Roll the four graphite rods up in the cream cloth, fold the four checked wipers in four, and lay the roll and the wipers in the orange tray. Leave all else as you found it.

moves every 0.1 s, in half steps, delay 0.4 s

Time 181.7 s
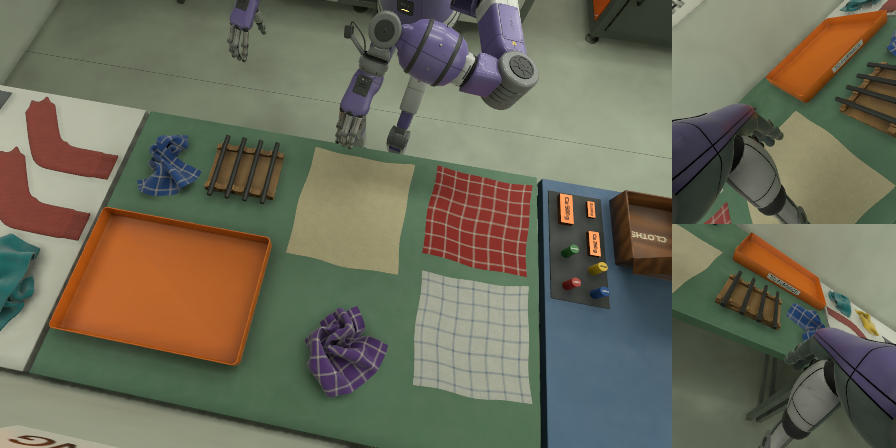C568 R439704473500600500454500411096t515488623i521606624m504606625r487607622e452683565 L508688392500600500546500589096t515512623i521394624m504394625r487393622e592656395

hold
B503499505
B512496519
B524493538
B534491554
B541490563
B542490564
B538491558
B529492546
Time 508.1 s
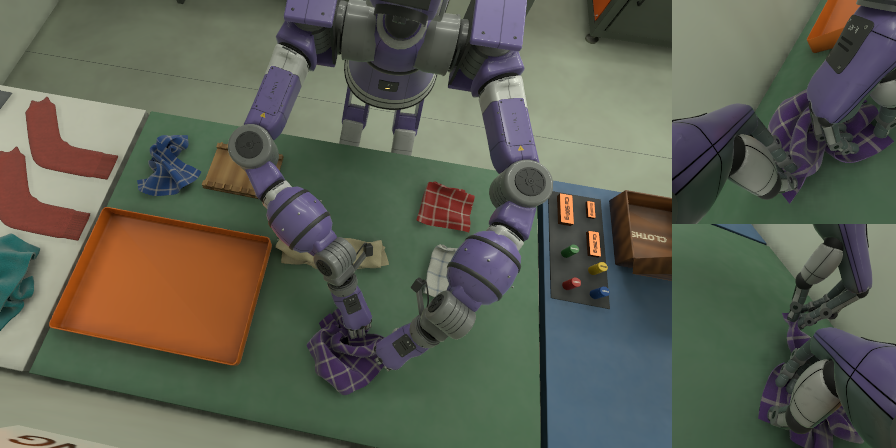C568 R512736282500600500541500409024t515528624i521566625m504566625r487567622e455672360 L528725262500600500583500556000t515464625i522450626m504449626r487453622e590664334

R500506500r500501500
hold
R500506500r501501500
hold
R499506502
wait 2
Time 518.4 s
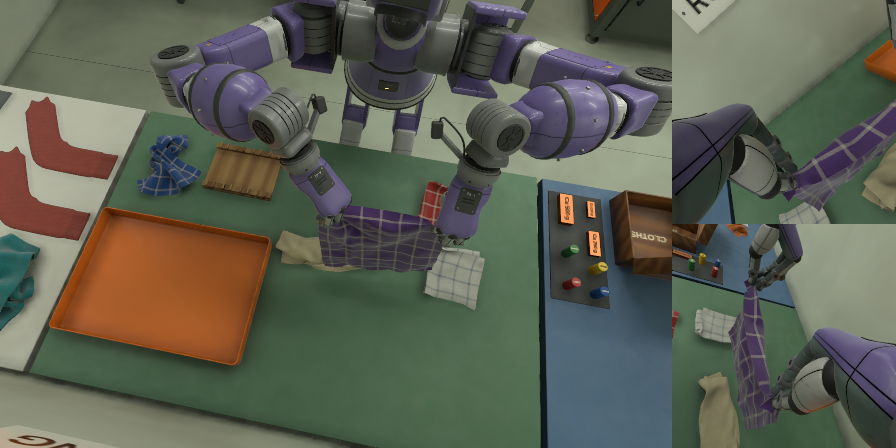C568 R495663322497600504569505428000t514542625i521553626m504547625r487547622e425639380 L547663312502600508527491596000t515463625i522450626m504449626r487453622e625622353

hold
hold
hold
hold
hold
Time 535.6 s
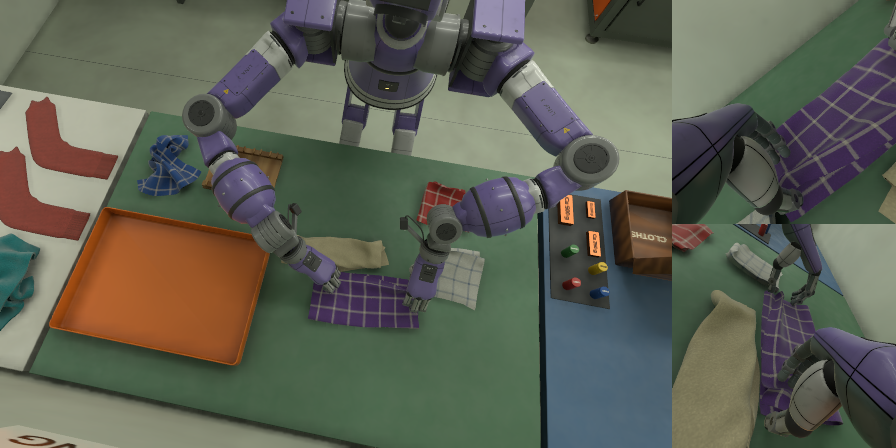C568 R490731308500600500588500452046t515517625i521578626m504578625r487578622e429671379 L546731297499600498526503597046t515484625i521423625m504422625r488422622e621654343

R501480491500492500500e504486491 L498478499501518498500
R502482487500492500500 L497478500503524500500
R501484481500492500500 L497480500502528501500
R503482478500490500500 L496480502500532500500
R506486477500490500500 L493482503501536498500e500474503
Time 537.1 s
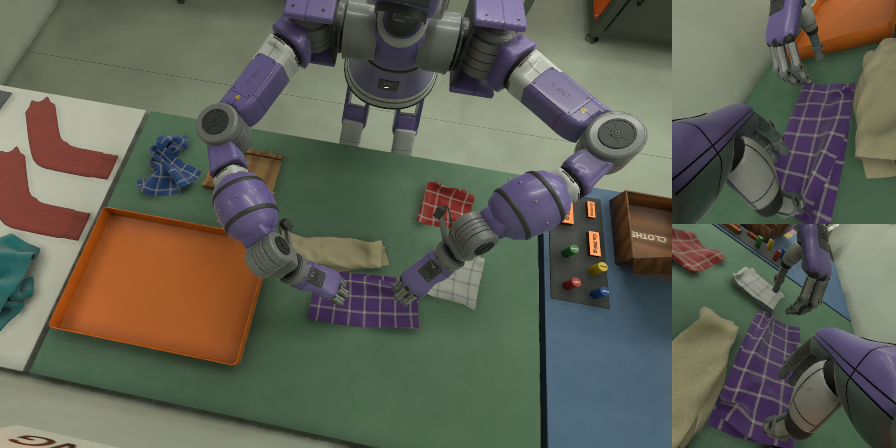C568 R494718296500600501596500473048t515516625i521578626m504578625r487578622e442666366 L542717299500600501585500553048t515485625i521422625m504422625r488421622e623643345

R532500479499492502500 L470500508500534500500
R532500479500492500500 L470500508500532500500e474512484
R533500481500494500500 L470500508500530500500
R533504484500494500500 L473506508500528500500
R536506484 L472510505500528500500
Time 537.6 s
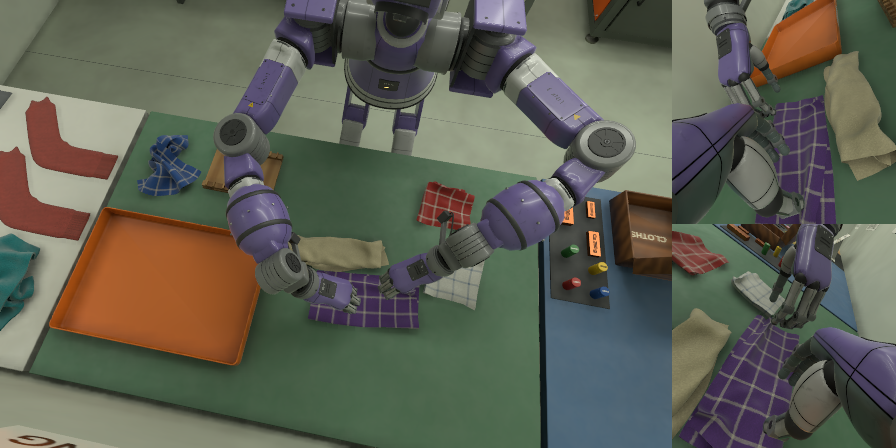C568 R500719290500600501598500481048t515516625i521578626m504578625r487578622e453666360 L535717301500600500596500528048t515485625i521422625m504422625r488421622e618647342

R536518486500496500500 L474522506500526500500
R536522486 L474526506500524500500
R534522487497496500500 L475528507500520500500
R527518489 L481522503499514502500
R516512494 L489514502500510500500
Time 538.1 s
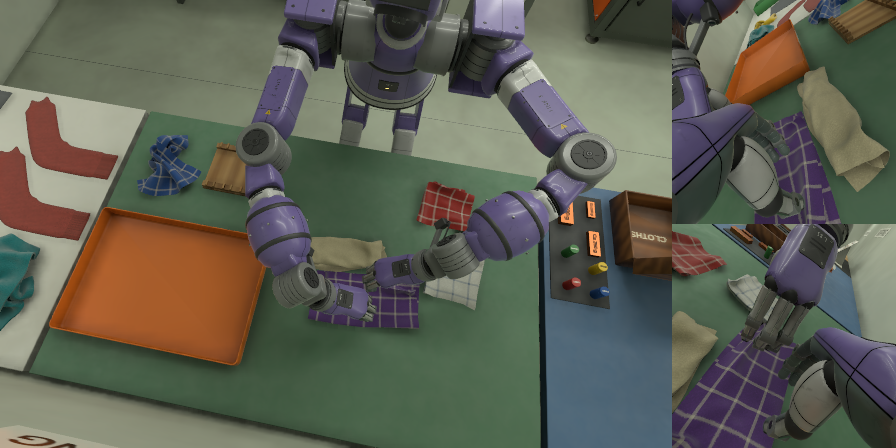C568 R509720286500600501599500486048t515516625i521578626m504578625r487578622e465666355 L528719303500600501600500502048t515485625i521422625m504422625r488421622e611652338

L494506501500504500500
hold
R500500500
hold
R503504500 L500502500
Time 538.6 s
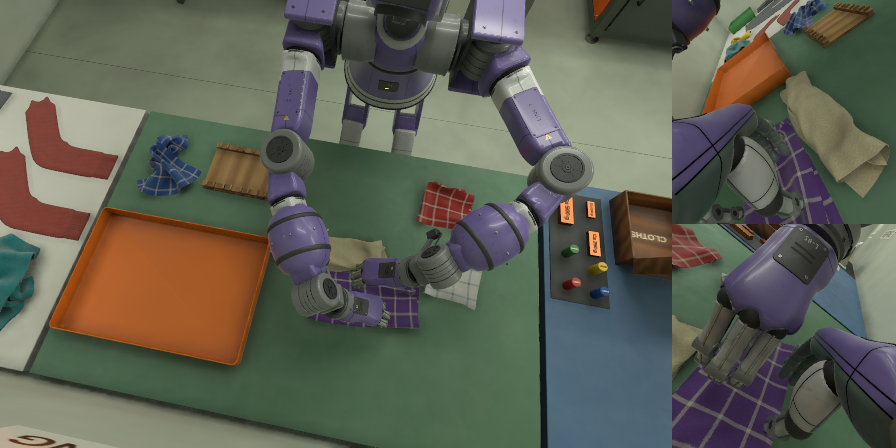C568 R515724283500600500599500488048t515516625i521578626m504578625r487578622e474667353 L523724304500600501599500487048t515485625i521422625m504422625r488421622e606656336

R506510499502502501500 L497508498500498500500
R511518498 L494518498
R514524498502502501500 L492524497499496502500e494506498
R514528498 L494526498
R508526499499502502500 L496526499
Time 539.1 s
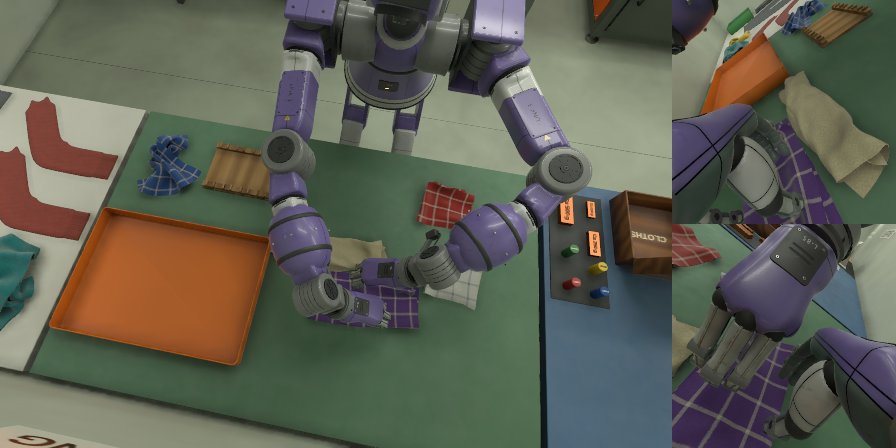C568 R516725283500600500599500488048t515516625i521578626m504578625r487578622e475667353 L523725304500600500599500488048t515485625i521422625m504422625r488421622e605657336

R504522498 L497524500
R501524498e534498500 L497524500
R503520500e547494496 L498518499
R501512498e542496500 L500514500
R502508501e530502499 L502510501
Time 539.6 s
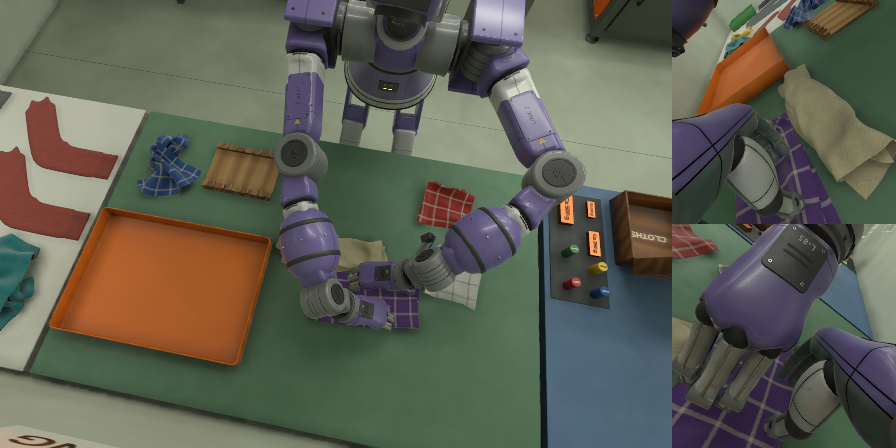C568 R518731283499600501599501486048t515516625i521578626m504578625r487578622e481670353 L521731303499600500599501490048t515485625i521422625m504422625r488421622e604660336

L500504500
hold
hold
hold
R500502500
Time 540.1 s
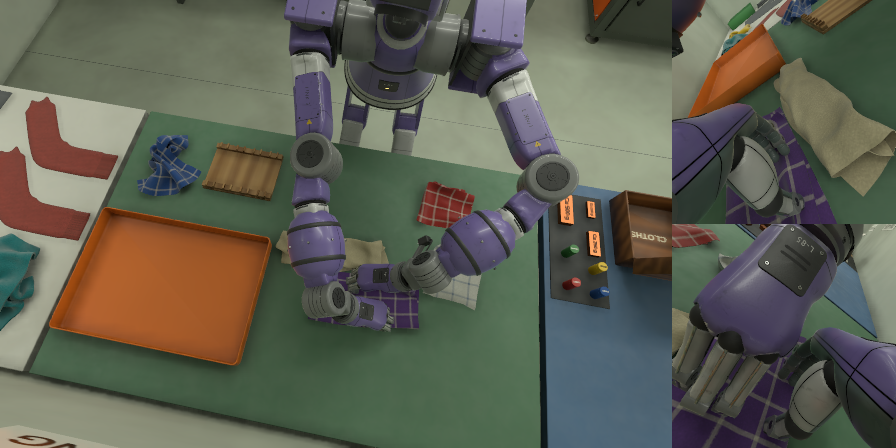C568 R519735283499600500599501486048t515516625i521578626m504578625r487578622e490669353 L521735303499600500599501490048t515485625i521422625m504422625r488421622e603662336

R499506502 L500504500
R499508502 L500506500
R499506502 L500508500
hold
hold
hold
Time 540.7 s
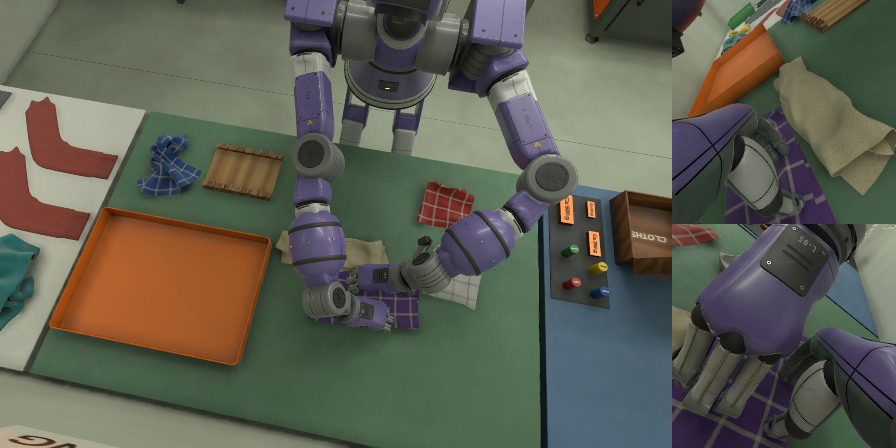C568 R519736283499600500599501486048t515516625i521578626m504578625r487578622e489669353 L521735303499600500599501490048t515485624i521422625m504422625r488421622e603662336

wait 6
L499502502
Re490504500
B500501500
R497500500
Re510498500 L499500502
B501501500
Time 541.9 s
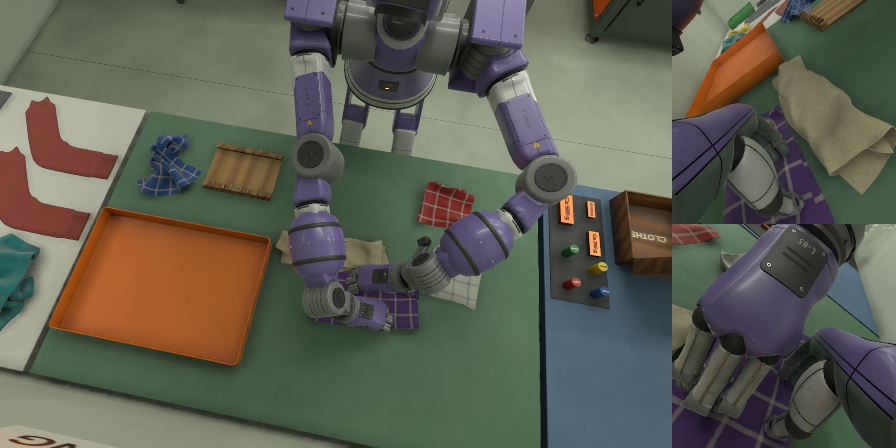C568 R519736283499600500599501486048t515516625i521578626m504578625r487578622e489670353 L521736304499600500599501490048t515485624i521422625m504422625r488421622e602662336

R499500502
Re478508500 L497500500
R497500500e470510501 B500501500
R498500503e477508501
R499500502e487504501 L499500502
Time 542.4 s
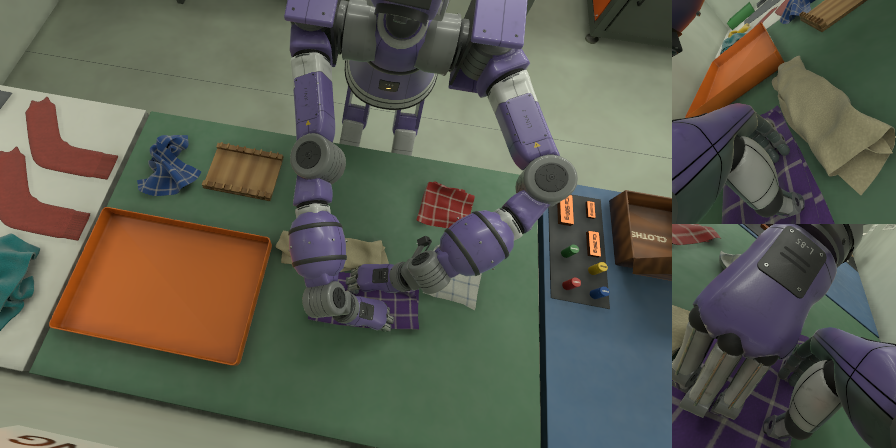C568 R519736283499600500599501486048t515516625i521578626m504578625r487578622e489669353 L521736303499600500599501490048t515485624i521422625m504422625r488421622e603662336

Re490504500 B501501500
R497500500
R497500500
L499500502 B500501500
hold
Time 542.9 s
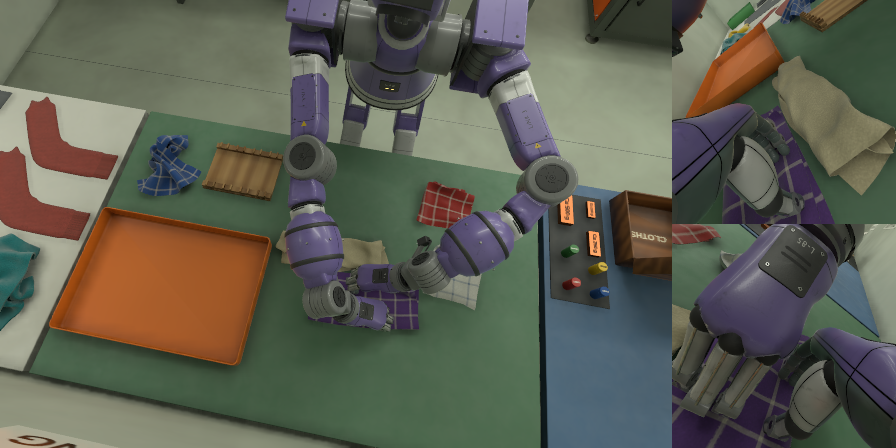C568 R519736283499600500599501486048t515516625i521578626m504578625r487578622e485671353 L521736304499600500599501490048t515485624i521422625m504422625r488421622e603662336

R499500502 L499500502
hold
hold
hold
B501501500
